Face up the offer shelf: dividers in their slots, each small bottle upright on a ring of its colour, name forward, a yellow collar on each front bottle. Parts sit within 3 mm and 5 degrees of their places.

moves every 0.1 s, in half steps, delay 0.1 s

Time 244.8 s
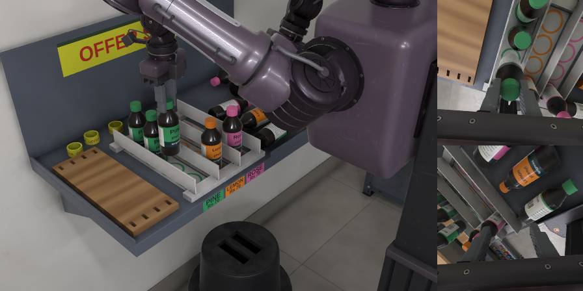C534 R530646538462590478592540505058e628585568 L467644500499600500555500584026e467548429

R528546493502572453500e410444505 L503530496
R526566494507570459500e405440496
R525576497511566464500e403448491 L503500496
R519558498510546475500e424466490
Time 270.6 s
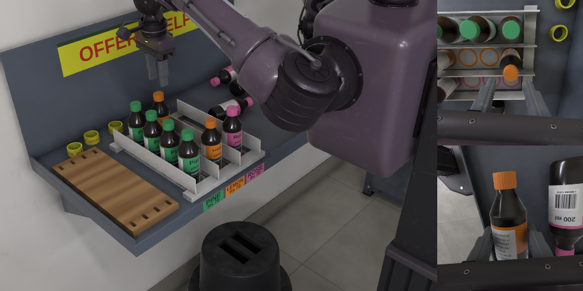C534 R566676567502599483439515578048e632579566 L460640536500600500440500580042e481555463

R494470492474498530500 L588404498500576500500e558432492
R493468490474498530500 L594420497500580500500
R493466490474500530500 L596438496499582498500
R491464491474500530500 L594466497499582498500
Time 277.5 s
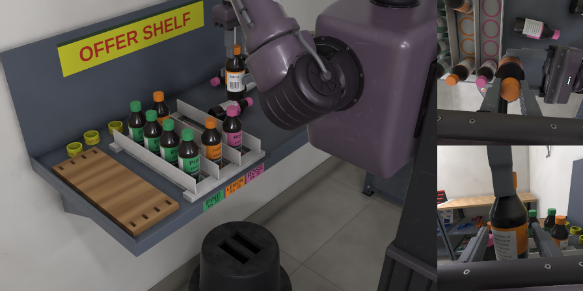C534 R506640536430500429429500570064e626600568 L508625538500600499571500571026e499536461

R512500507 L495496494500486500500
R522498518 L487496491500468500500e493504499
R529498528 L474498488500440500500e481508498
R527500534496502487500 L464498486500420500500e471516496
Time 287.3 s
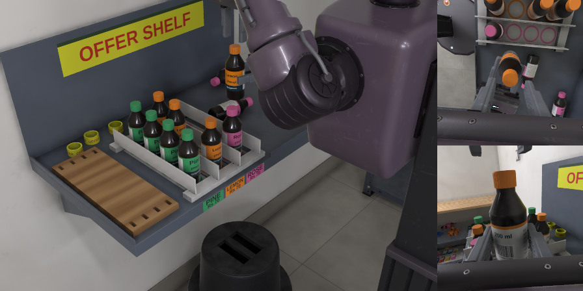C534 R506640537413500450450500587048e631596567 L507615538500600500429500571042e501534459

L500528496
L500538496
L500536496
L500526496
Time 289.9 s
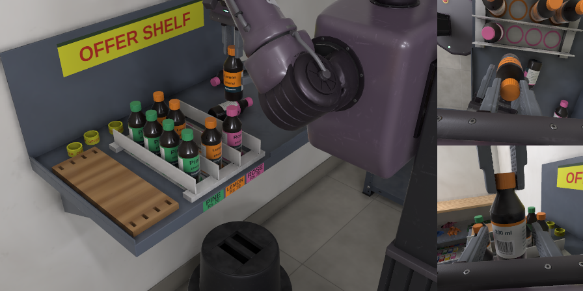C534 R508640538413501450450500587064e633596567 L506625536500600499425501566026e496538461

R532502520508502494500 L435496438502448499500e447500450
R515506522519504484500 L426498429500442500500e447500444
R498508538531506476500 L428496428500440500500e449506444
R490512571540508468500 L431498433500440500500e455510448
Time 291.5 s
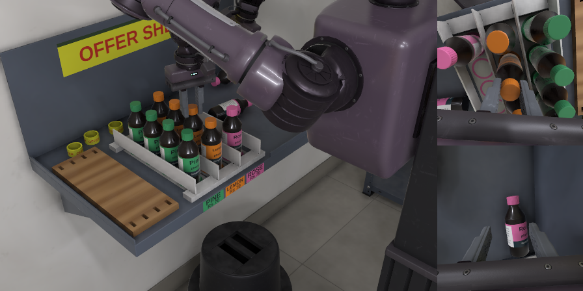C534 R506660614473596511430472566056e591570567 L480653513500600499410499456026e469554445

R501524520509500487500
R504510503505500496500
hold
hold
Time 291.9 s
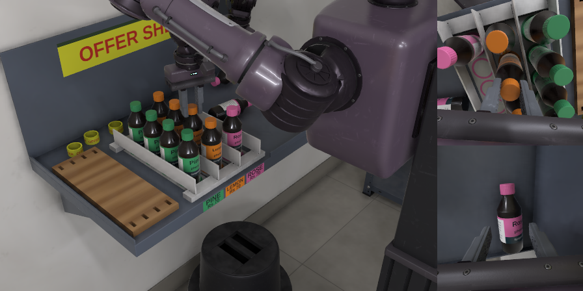C534 R506665618481597517427474564056e579574564 L480653513500600499410499457026e469554445

hold
hold
R502508499 L499502498
R502518504 L501504497
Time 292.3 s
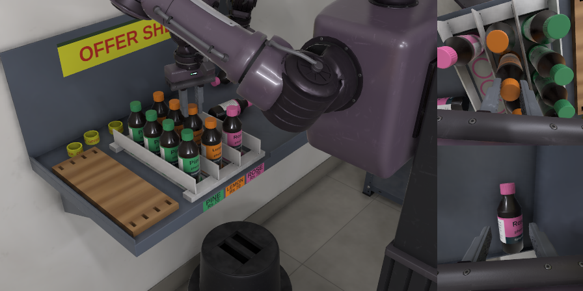C534 R506665618481597517427474564056e579574564 L480653513500600499410499457026e469554445

R502534510 L501508497
R501548517 L501512497
R500556518 L501510497
R501552515
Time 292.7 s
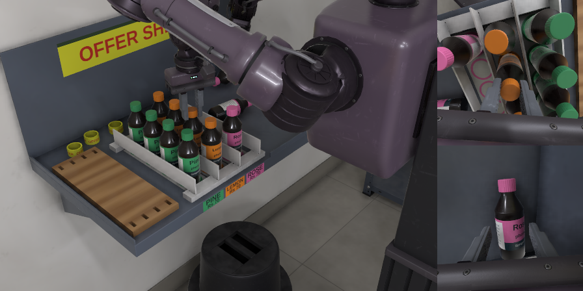C534 R506674622481597517427475564056e576580563 L480656513500600499410499457026e468556446

R502534508
R502514504501502502488 L501500497502498499516
R502502499
R503500496500500500500 L501500497500500500500
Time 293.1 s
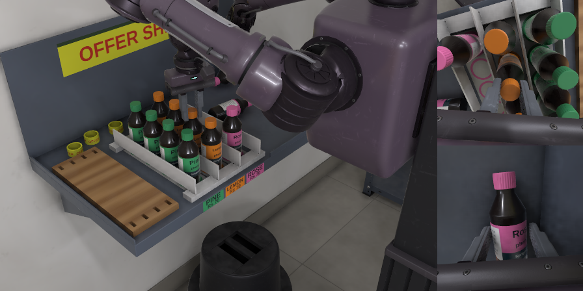C534 R506681625480597517428474564056e572587562 L480656513500600499410500456026e468556446

R503500496
hold
L501500497
hold
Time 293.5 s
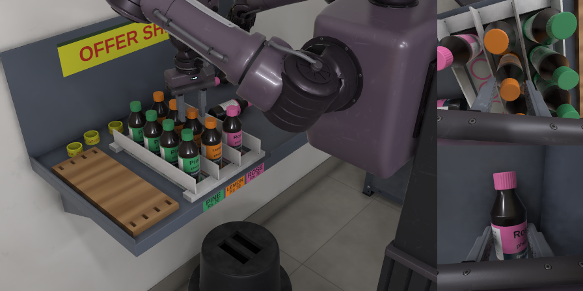C534 R506681624481597517428474564049e572587562 L480656513500600499410500456042e468556446

R505498496500500500492
hold
hold
R503498496
R503496496
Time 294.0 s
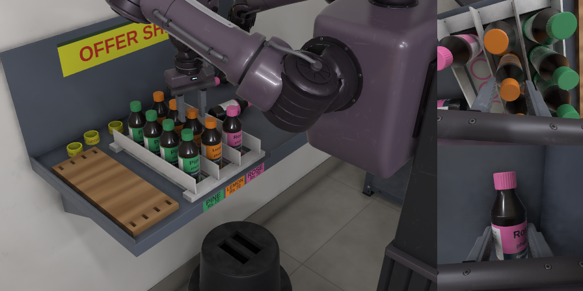C534 R506681624481597517428474564048e572587562 L480656513500600499410500456042e468556446

R506488493 L501488497
R507478492500500500504 L501472497
R507470492499500503500 L503442496500498500500
R506468490495502509500 L503416496500494500500
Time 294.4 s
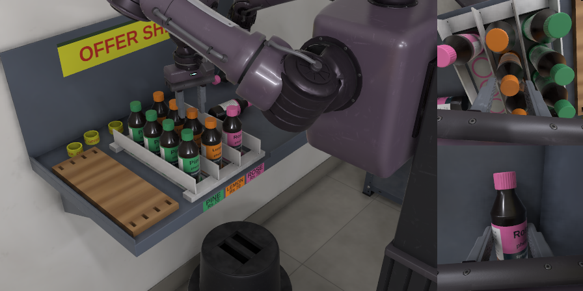C534 R506679624480597516428474564048e573585562 L480652513500600499410500456042e468555445

R502470490489504519500 L503398496500494500500e522456485
R496474491483504526500 L501394497500494500500e527452487
R496474491479502530500 L502394499500494500500e537446489
R494470492478502533500 L502402499500494500500e545444492
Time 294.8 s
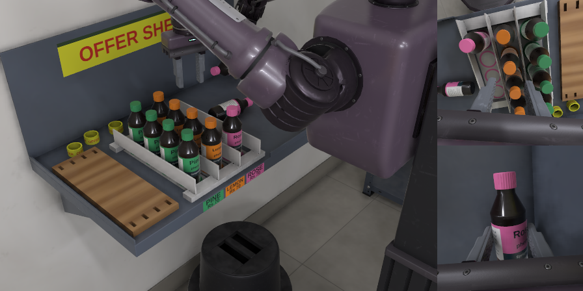C534 R506673623466594508434471569048e582582566 L480630513500600499412500452042e472546440

R495466494476504534500 L504424500500494500500e540458501
R495466489475504532500 L512450506500496500500e534472510
R495466480474502530500 L532476525500496500500e537482531
R495466462473502531500 L553492546500494500500e537494553
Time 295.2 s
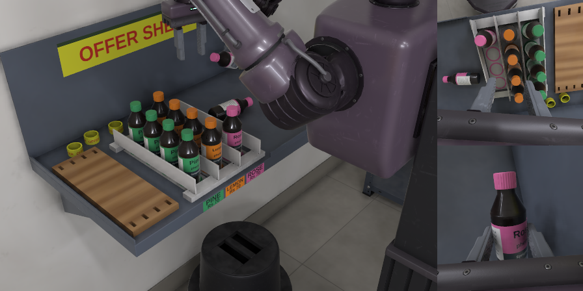C534 R504667621444583492443469576048e593585569 L482615515500600500414500448042e481535438

R499466432473502531500 L570500559500494500500e540504570
R504466401472500529500 L579500564500494500500
R503460381472500529500 L579500564501494502500
R502458373472498529500 L571500557
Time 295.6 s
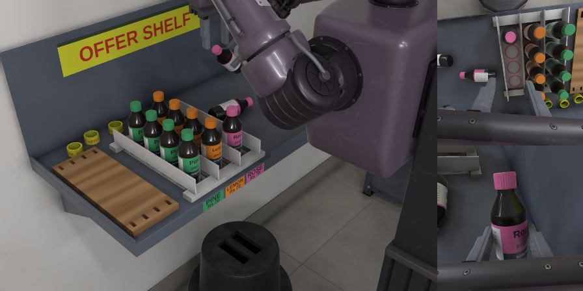C534 R504660605427565477451474583048e610589571 L498615530500600499417499444042e490535451

R501460371471498527500 L549500537502498499500
R500464374471496527500 L524498517
R500464374471496527500 L507500506
R502464373468496526500
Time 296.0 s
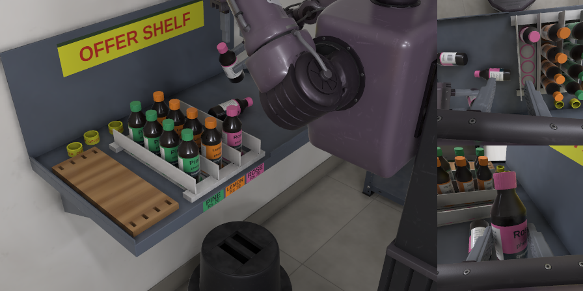C534 R505652578416542464454482587048e628595568 L508615538500600499418499443042e497537461

R507462375468494526500
R508462377470492525500
R508464381470492525500
R505466394474494524500
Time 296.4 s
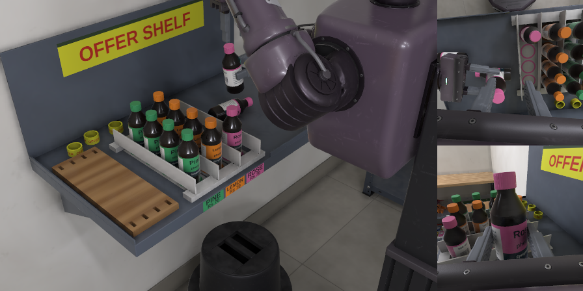C534 R506644551413515454452494588048e636601564 L508615538500600500418500443042e498537461

R504476425481496516500
R502486457489496510500
R500492482
hold
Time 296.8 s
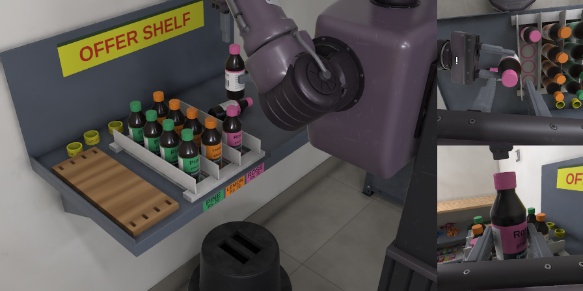C534 R506639537413500450450500587048e637605563 L507615538500600500418500443042e498537461

R501498497
hold
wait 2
L499498494
hold
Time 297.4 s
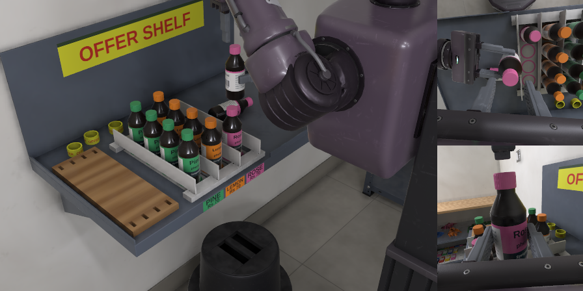C534 R506639537414500450450500586048e637605563 L507615538500600500418500443042e498537461

hold
hold
L500506496500498500500
L502514495
L503528496
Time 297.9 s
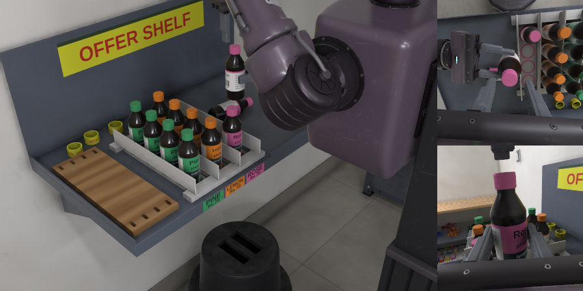C534 R506639537413500450450500587048e637605563 L507615537500600500418500442042e497538461

L501538497e492514511
L500536496
L500526496
L500514496
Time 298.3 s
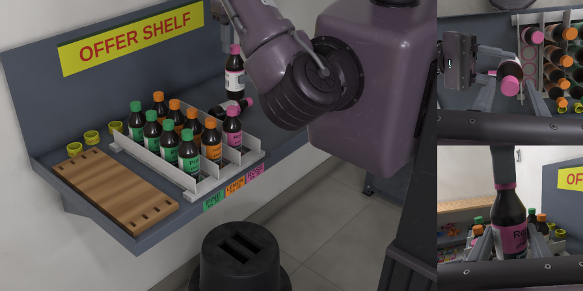C534 R506639537413500450450500587048e637605563 L507623537500600499418499442042e495540462

L500504496500500500478
hold
hold
hold
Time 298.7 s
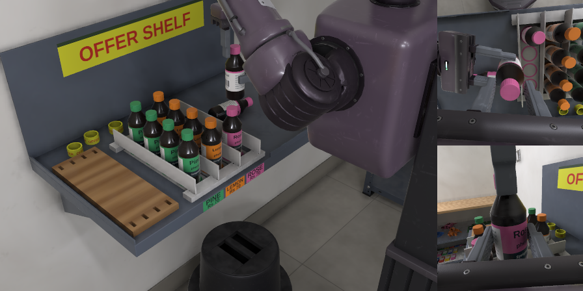C534 R506639537414500450450500586048e637605563 L507625537500600499418500442037e494541463

L500500496
hold
hold
L500498496500500500490
R501496497500500500492
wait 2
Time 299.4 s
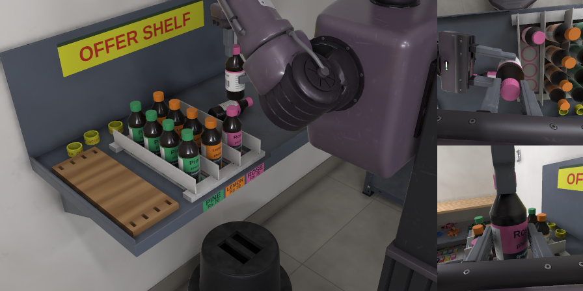C534 R506639537414500450450500586049e637605563 L507625537500600499418500442026e494541463

R499498498500500500515 L500500496
hold
R501498497
hold
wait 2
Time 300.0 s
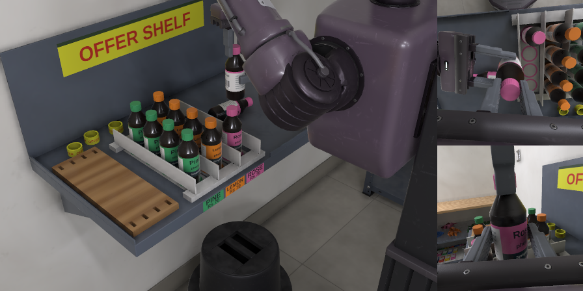C534 R506639537414500450450500586060e637604563 L507625537500600499418500442026e494541463

R504500500 L498496496502504499500
R513500505 L495496494502514499500
R525500510 L481496489500536500500
R536498516499500498500 L466496485500564500500
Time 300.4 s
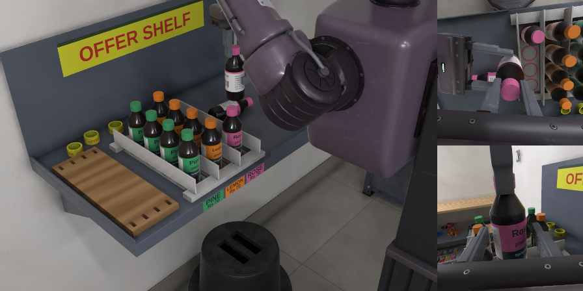C534 R508639538413500450450500587064e639604563 L507625537500600500416500446026e493541462

R531500518492500488500 L447496487500584500500e508482485
R513502514482502471500 L429498496500594500500e515482490
R497506512470504452500 L422498508500596500500e520490504
R490508516460510435500 L426498517501598502500e515506517
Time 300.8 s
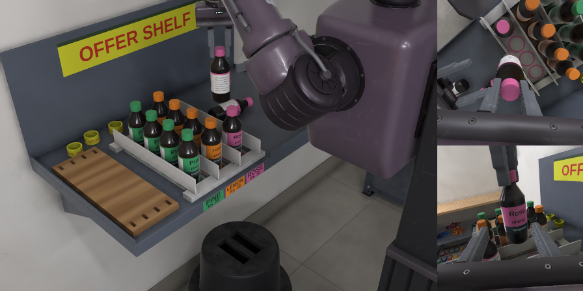C534 R513640542413506450451512586064e644601561 L496625536500600499400500503026e494537459

R489510519454516427494 L438498523501598502500e505524529
R493510519454522427500 L448498529500598500500e503536539
R493508519457528428500 L453508531500598500500e504544545
R493508519458534427500e459482522 L455524530501598502500e501554548
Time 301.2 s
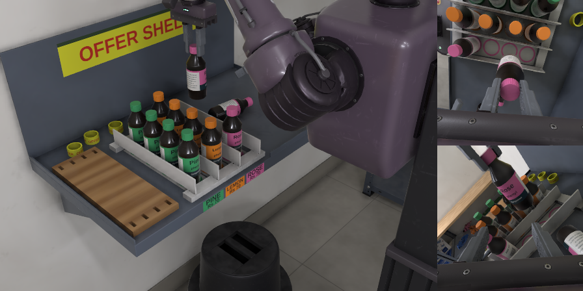C534 R511642547418534453480559578063e642597563 L481625542500600499429501570026e496541464

R493508519462540430500 L459550526503588501500e493562545
R494508520465546430500 L466576521502572499500e488574544
R496508520467550431500 L477590513500550500500e484578536
R496506520471554434500 L491590504500524500500e482574526
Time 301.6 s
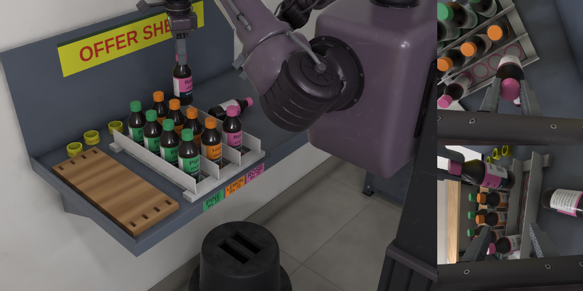C534 R510644552432562461539575553058e632593567 L472636548500600499486501599026e494554473

R496504520477560438500 L498572496e484560517
R498504519481564441500 L501544493e492540511
R498504519484568443500 L503518492
R498506519489570443500e403456502 L504504494
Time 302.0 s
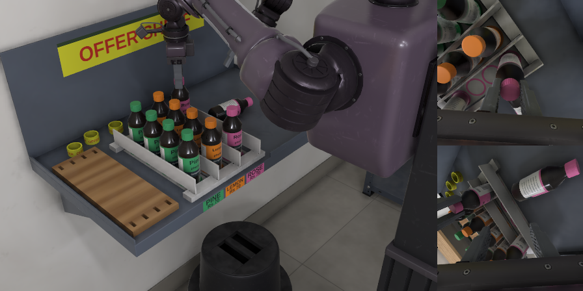C534 R509646557453584473585552511058e616589571 L470652550500600499497501600026e490565476

R499516521493574448500e408434493
R499534521499576452500e405434483
R499556521505576455500e402450476
R499576521510574460500e396466468
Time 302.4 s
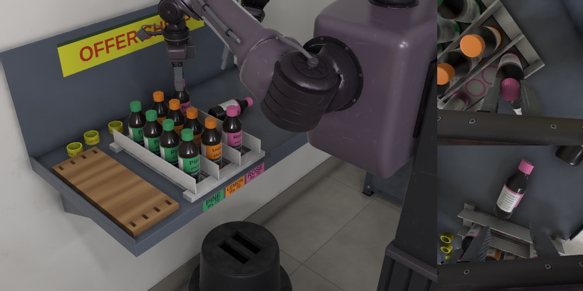C534 R508650562478597487589514457058e597577569 L471653549500600499497501600026e490566476

R501570517510560469500e409478466
R501544511509538482500e440492476
R502520504507518492500
hold
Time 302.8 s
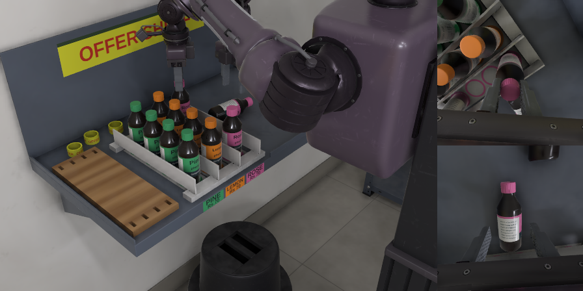C534 R508664567499600499564500423058e580572563 L470653549500600499497501600026e490566476

hold
hold
R500498496500500500500
R498504496 L500500496500502500500
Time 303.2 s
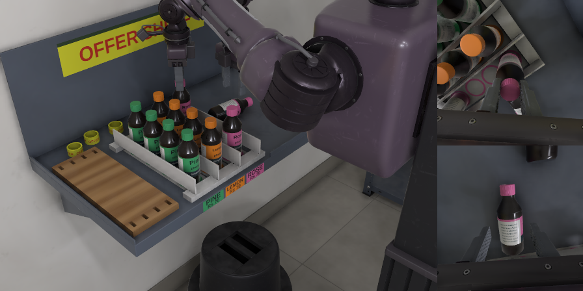C534 R508665567500600500562500421058e579572563 L471653550500600499497501600026e490565476

R497510495 L500502496
R494526492 L500506496
R490546489 L500510496e502524508
R489556485 L500510496e499526507
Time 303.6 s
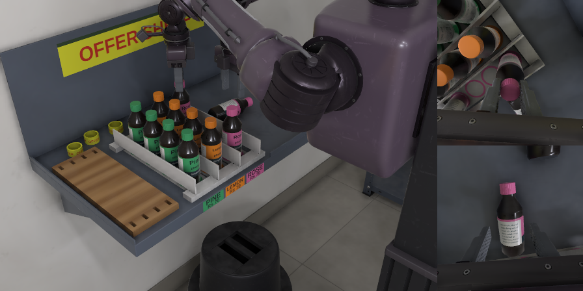C534 R507668566500600500562500421058e577574563 L470654550500600499498501600026e490566476

R489558485 L499504494
R490546489 L499500494
R497524493
R500508496501500502485 L504500494501500502516
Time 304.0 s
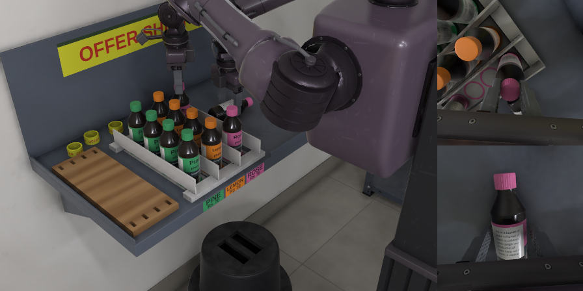C534 R504681564501600500562500421058e572581561 L470656550500600499498501600026e489569477

R500504496
L502502495
hold
hold
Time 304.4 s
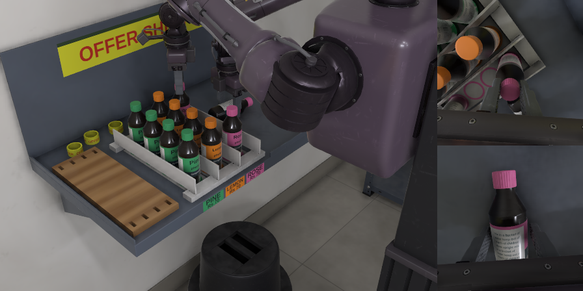C534 R504682564500600500562500421056e572582561 L470656550499600500498500600033e489568476

hold
hold
R501498497500500500493
R501498497500500500504
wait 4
L502498495
hold
hold
hold
R503486496 L502488495
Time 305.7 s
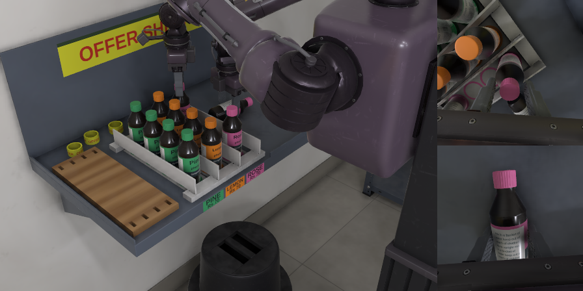C534 R504682564500600500562500421048e572582561 L470656550499600500498500600042e489568476

R503474492500498500500 L502474495
R502470486497492504500 L502444495500504500500
R505470482495484509500 L502414495500508500500
R505468478493462519500 L504398494500520500500
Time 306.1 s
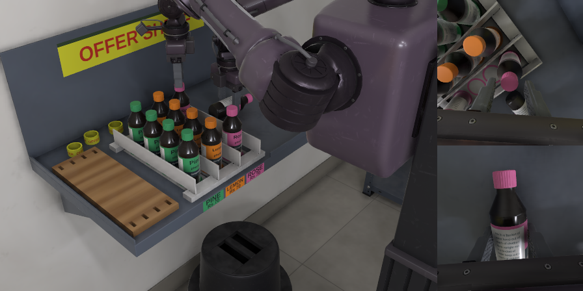C534 R504678562498600499565500424048e574580562 L470647550499600500500500600042e490565476

R501470475490442529500e560486523 L512394492499530498500
R500470476491432537500e570486522 L537394485499534498500
R499470474496428542500 L566402475500538500500
R500468471502428546500 L593426462500538500500
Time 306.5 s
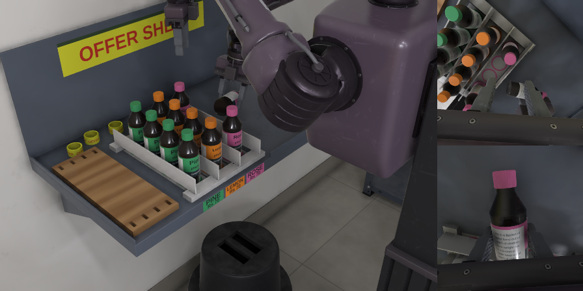C534 R504672558478597487590516460048e588576567 L476624549500600500523500597042e497553474

R498466472505430548500 L610450456500538500500e508440456
R497466475509432551500 L612476456500536500500e512450459
R499466474514434553500 L603494460499532498500e509468472
R500468476518438556500 L573502472499524498500
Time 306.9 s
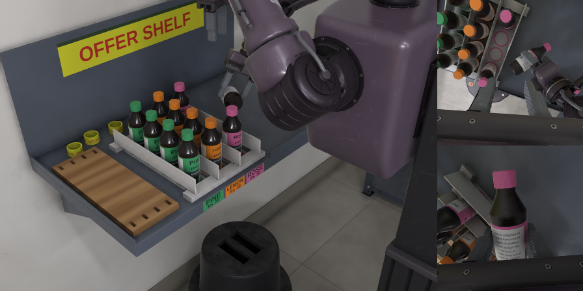C534 R504665552453584473586551511048e605577570 L499615540499600500550500587042e499538463

R498466477521442559500 L540500486499514498500
R500468476527446560500 L516500492
R500464476530450563500e547516496
R502462472533454564500e541526494
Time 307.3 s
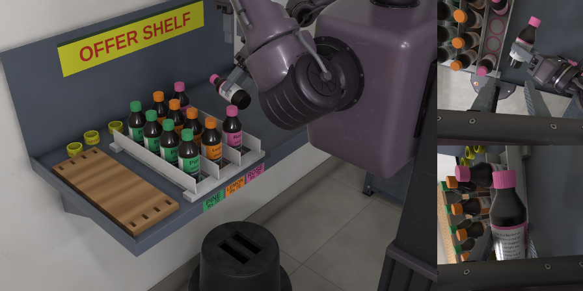C534 R504658547433564462542575552048e619581570 L508615538500600499557501582042e499536460

R502462472536458567500e541538494
R504464476539464568500e532534493
R503464479540470570500e520522495
R502462477542476569500 L500500496
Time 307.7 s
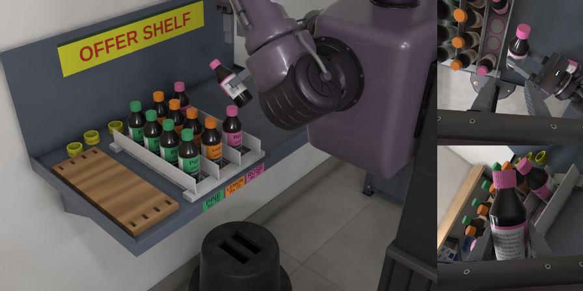C534 R504650542420538454485562577048e628587568 L508615538500600499557500582042e499536460

R502462477544480570500e509532496
R505464478543486568500
R506468480539492563500
R504476485528496544500
